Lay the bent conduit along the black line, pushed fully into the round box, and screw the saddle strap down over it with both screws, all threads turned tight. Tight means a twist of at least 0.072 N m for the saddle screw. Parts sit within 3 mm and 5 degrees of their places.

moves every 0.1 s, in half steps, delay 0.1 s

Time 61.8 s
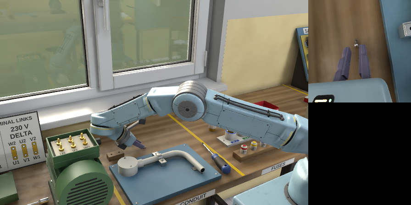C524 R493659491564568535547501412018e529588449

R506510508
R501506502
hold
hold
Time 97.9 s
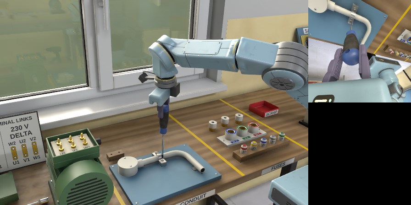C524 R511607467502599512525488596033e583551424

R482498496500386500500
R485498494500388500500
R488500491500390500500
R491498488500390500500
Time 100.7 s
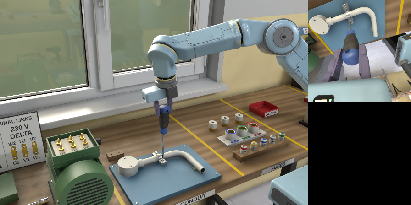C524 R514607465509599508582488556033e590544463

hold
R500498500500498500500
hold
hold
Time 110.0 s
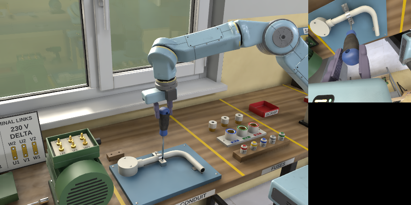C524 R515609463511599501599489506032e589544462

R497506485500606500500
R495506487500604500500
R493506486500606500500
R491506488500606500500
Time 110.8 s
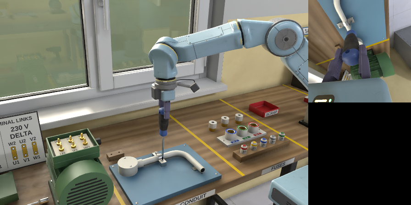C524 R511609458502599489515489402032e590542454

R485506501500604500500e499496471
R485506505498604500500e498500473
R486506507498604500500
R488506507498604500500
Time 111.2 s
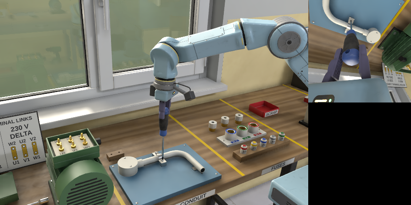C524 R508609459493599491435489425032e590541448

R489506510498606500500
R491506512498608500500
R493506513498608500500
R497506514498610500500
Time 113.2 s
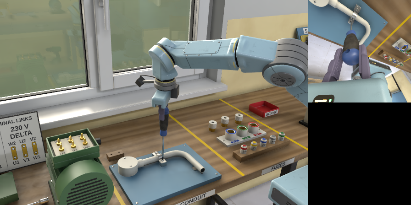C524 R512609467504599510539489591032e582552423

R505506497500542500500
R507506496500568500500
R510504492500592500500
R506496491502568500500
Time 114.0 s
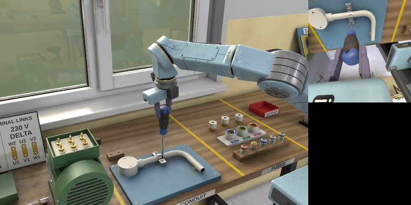C524 R513608466507599509571489570032e581555421

R486498507500386500500
R483498502500388500500
R484498498500388500500
R485500494500388500500
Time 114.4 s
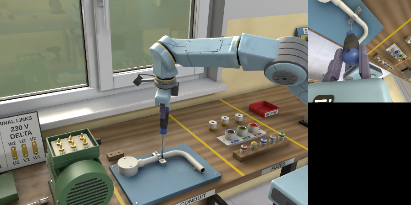C524 R510607467498599511494489599032e585548427

R485500492500386500500
R486498489500386500500
R491498488500386500500
R495498487500388500500
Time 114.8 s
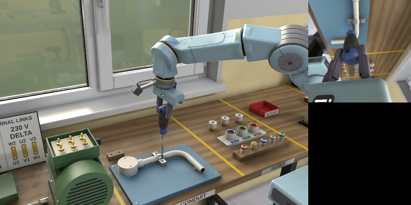C524 R507608465490599506421489560032e588543435

R497500485500390500500
R500500484502392500500
R502500484502392500500
R508500485500394498500
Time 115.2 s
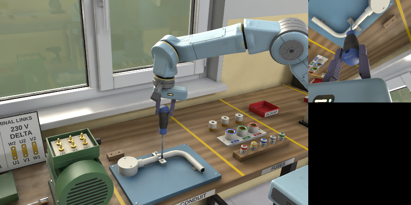C524 R506607461489599497402488482032e590541443

R509500488500396498500
R511500488500396500500
R512500493500398500500e499502520
R513500495500396500500
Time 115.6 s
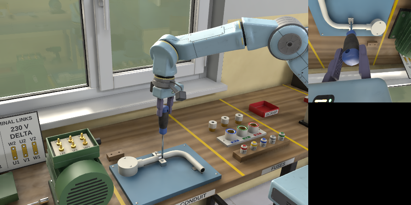C524 R509607459495599490444488418032e590541449

R515500497502396500500
R516500502502398500500
R516500504500396500500
R513500505500396500500
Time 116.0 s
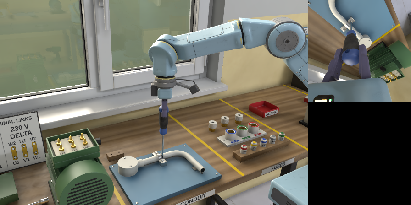C524 R512608459505599489527489404032e590542454

R513500507500398500500
R512500509500398500500
R509500514500394500500
R505500515500392500500
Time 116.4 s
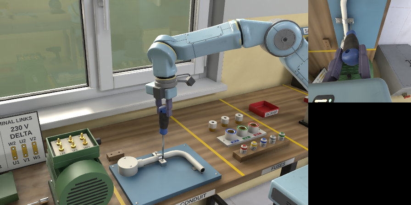C524 R515607461511599495587488452032e589543459

R503500515502394500500
R501498515502392500500
R496498516500390500500
R492500515500388500500
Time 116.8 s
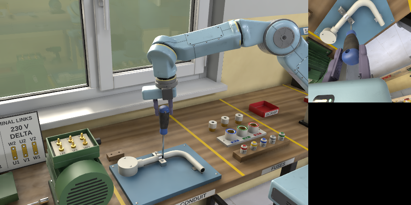C524 R515607464510599505595489530032e590544462

R493500511500412500500
R497498505500458500500
hold
hold
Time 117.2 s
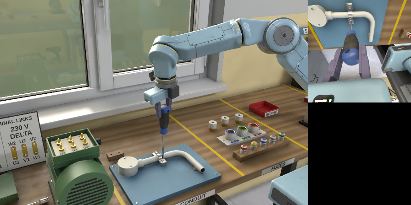C524 R514607466508599509575489565032e590544463

hold
R500502498
R499504496500502500500
R500510498
R502514500498506501500
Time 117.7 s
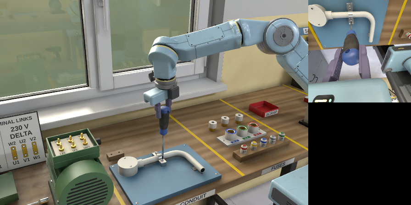C524 R514609465508599508576489564032e590544463

R505510497498544501500
R507506489498586501500
R504506484500606500500
R502506484500608500500
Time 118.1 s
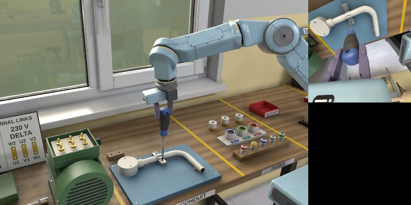C524 R515609463510599503598490518032e590544462

R500506484500608500500
R497506485500606502500
R493506486500604500500e499496477
R491506488500604500500e498498475
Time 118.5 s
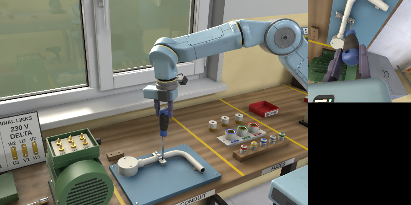C524 R514609460508599493576489435032e590543458

R488506489500604500500
R488506491500604500500
R485506494500606498500
R484506496500604498500
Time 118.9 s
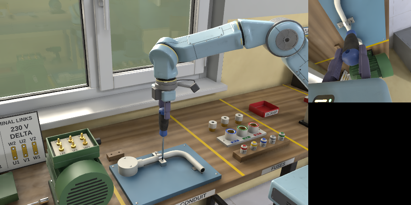C524 R511609458501599490508490401032e590542454

R486506499500604498500
R485506503500604500500
R487506505500606500500
R486506507499606498500
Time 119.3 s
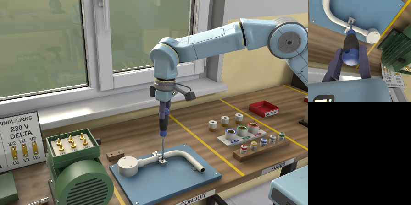C524 R508609459493599492436489424032e590541449

R488506509499608498500
R491506512498610500500e493506461
R495504513498610500500
R495504511498590500500
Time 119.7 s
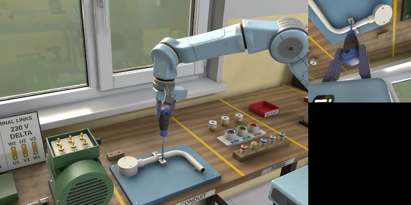C524 R507609462490599498402489485032e589542441

R498504508500562500500
R499504506500544500500
R499504504500538500500
R501504504500538500500
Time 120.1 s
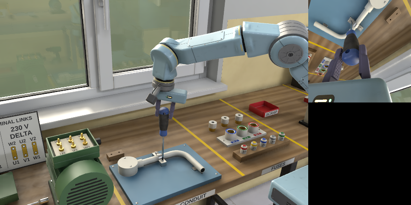C524 R507609463490599502403490523032e588543438

R501504504500536500500
R503504507498550500500
R504506509500582500500
R508506510500606500500
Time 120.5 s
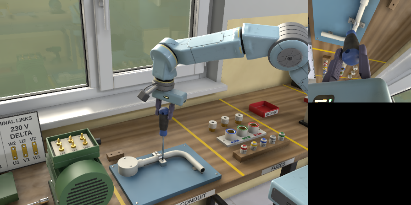C524 R507609465492599506421490561032e587545434

R512506511500614500500
R513504507500600502500
R508504502500570500500
R504504501500548500500
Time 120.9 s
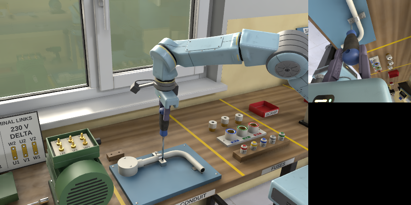C524 R510610467498599510483490598032e584548428

R504504499500540500500
R506504499500540502500
R504504499500538500500
R506506499500552500500e488518479
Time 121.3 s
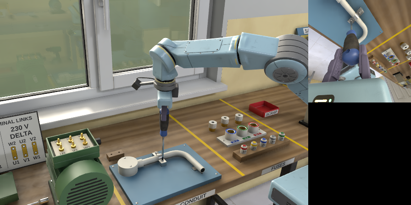C524 R511610467501599510513490599032e583550426

R511506496500582500500
R514506493500606500500
R513506489500614500500
R511500490502594500500
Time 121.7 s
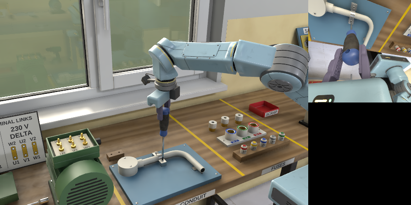C524 R514609466507600507571490569032e580556421

R504492493502548500500e492520482
R498486500502494500500
R492490506502436500500
R489496510500400500500
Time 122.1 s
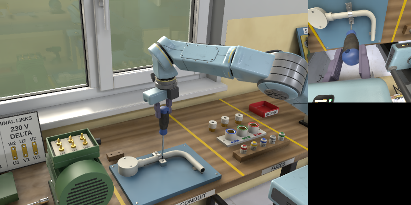C524 R513608466507599508571489570032e580556420

R486498507500388500500
R483498502500386500500
R484498500500386500500
R484500498500388500500
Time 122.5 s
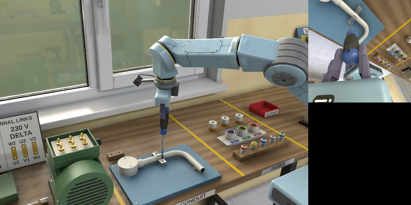C524 R510608467498599510493489599032e584549425

R485500494500388500500
R486500489500386500500
R489498487500388500500
R493498486500390500500
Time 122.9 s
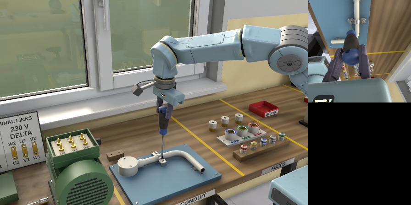C524 R507608464490599504415489552032e587544433

R495498487500390500500
R499500485500390500500
R502500484500392500500
R504500484500394500500
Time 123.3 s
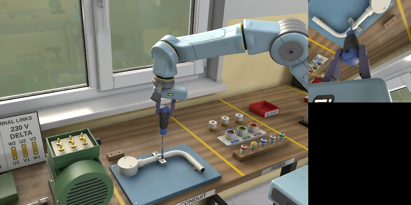C524 R507608461490599495404489473032e589542442

R508498485502392500500e502498525
R511500488502392500500
R512500491500394498500
R513500495500396498500
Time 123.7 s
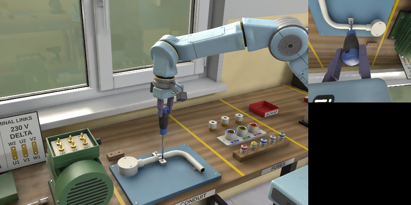C524 R509608459495599490445489417032e590542448

R515502495500396500500
R517500498500396500500
R516498504502398500500
R513500505502396500500
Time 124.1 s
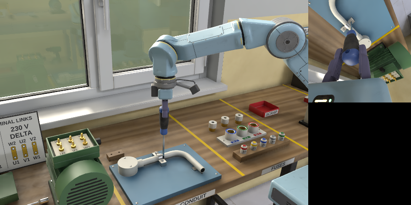C524 R512608459504599491529490405032e590542453

R513500507500396500500
R510500509500398500500
R509500512500396500500
R507500514500394500500
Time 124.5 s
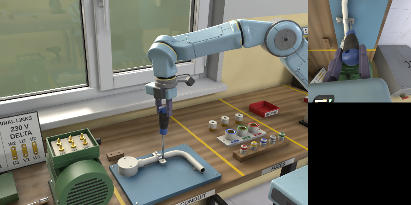C524 R514608460510599495583489445032e590543458

R505500515500392500500
R501500515500392500500
R499500514500392500500
R494500515500392500500
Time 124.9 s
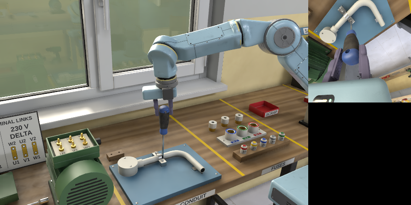C524 R515608464510599503597489522032e590543461

R493498513500400500500
R494500507500438500500
R500500502500478500500
hold
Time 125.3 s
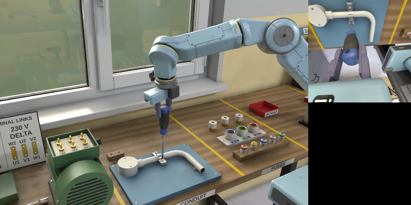C524 R514608465507599508575489565032e590544463

hold
R498508500
R499516498500510500500e496502493
R503512495498548500500
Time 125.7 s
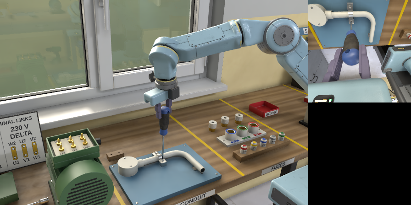C524 R514609465508599507580489559032e590544463

R506504491498590500500
R505504487498606500500
R502504484500608500500
R500504484500606500500
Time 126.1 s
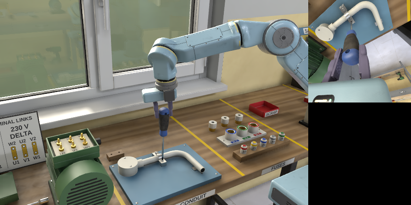C524 R515609463510599500599490496032e590544460

R495504485500606500500
R493504486500606500500
R491504488500606500500
R490504489500606500500
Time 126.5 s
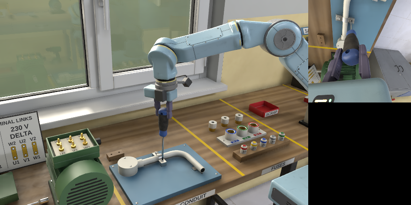C524 R513610460507599492567490426032e590543457

R487504493500606500500
R485504494500604500500
R484504496500606498500e497498469
R484504498500604498500e496500466
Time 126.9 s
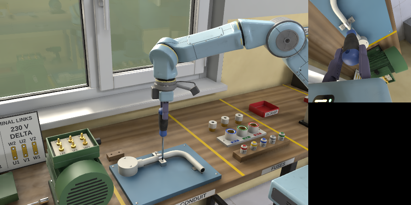C524 R510610458498599490485490402032e590542452

R485504503500604500500e497502469
R486502507498606500500
R488502507498598500500
R490502506500588500500
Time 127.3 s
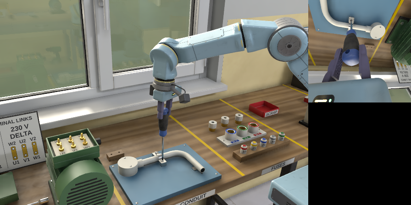C524 R508610460493600493427490433032e589542446

R492502508500584500500
R493502511498582501500
R495502511498582501500
R496502509500580502500
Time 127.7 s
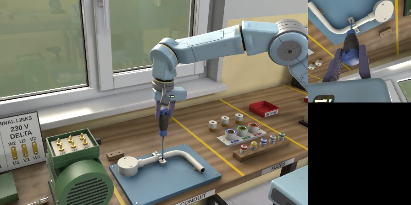C524 R506610462491600500401491495032e588543440

R500500498500480500500
hold
hold
hold
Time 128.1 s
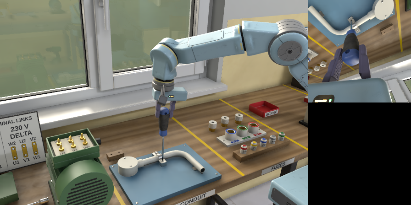C524 R507610462491600498402490480032e589543441

hold
R498502500500512500500
R498502500500522500500
R498502500500518502500
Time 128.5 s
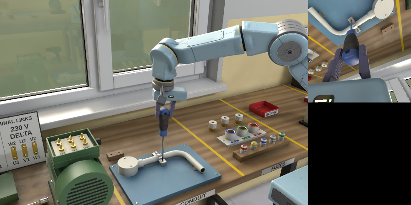C524 R506610462491600500401491490032e588543440

hold
hold
hold
R498502501500514502500
R498502501500524502500
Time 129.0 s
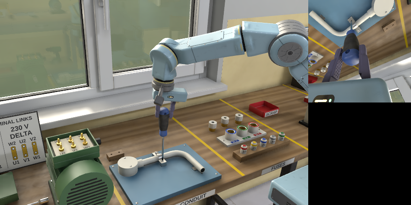C524 R507610462491600500401491492032e588543440

R498502501500518502500
hold
hold
hold
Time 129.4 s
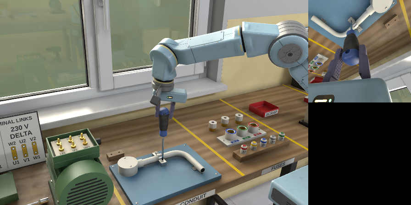C524 R506610462491600501400491502032e588543439

R500490502500490502500
R500478502500476502500
R501476504500452500500
R501484506500430500500
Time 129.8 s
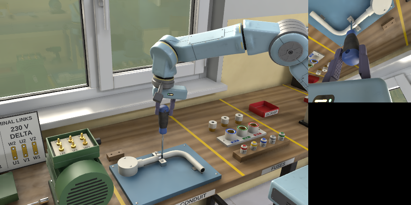C524 R506606463491600498404490476032e589542442

R500490510500414500500
R502492511500406500500
R502496511500402500500
R502498511502400500500
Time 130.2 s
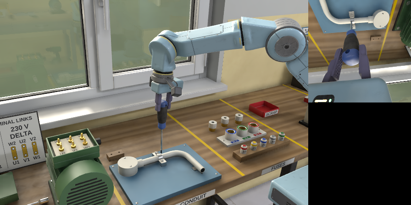C524 R507605465494599492443490419032e589543450

R504498511502400500500
R504498511500400500500
R503498513500400500500
R503500513500400500500
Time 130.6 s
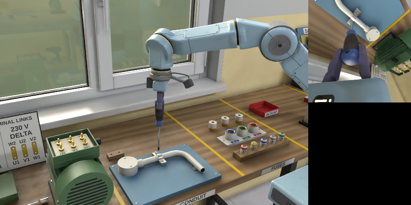C524 R507604467500599490505490401032e587546457

R502500511500402500500
R501500513502400500500
R503500513502398500500
R503502513500400500500
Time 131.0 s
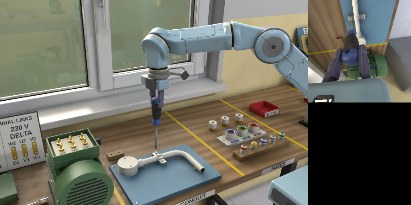C524 R508604470507600493572490431032e585549462

R501502515500400500500
R501502515500400500500
R501502515500398500500
R501504513500402500500
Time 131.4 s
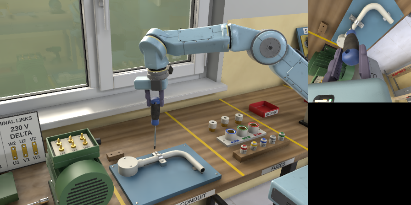C524 R508605473510599499599490499032e584551464

R501504513502404500500
R499504512502412500500
R500504508500434500500
R501504506500456500500
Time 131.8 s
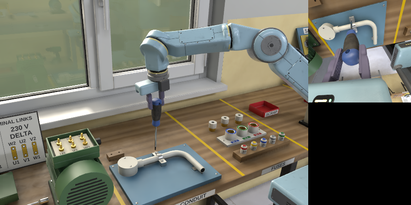C524 R508606476508599506579490561032e585551466

R499502504500478500500
hold
hold
R500500500500500500500
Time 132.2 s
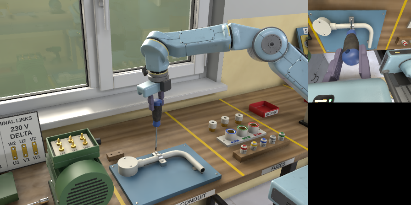C524 R508606476508599507575490566032e585551467

R500502498
R502510499
R503518497500510500500
R505514495498548500500
R506506491498586500500
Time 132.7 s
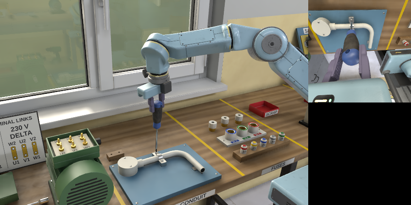C524 R509609475508600505584490554032e585551467

R505504489498604500500e496498483
R503504486500604500500
R499504485500604500500
R497504485500604500500
